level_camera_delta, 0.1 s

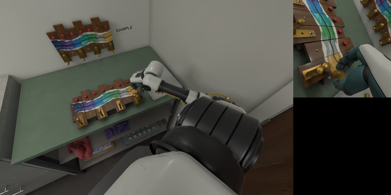R -52 591 496, 6 99 13, -89 -1 46, 20, tips 16 26 124, 24 61 125, 6 62 125, -10 42 56, -22 42 51. Base. Head -48 54. Camera 685, 0 81 59, 100 0 0

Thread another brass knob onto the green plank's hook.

R500501502500500500485t501512497i499493498m500496498r500500500l501499500 B500500500
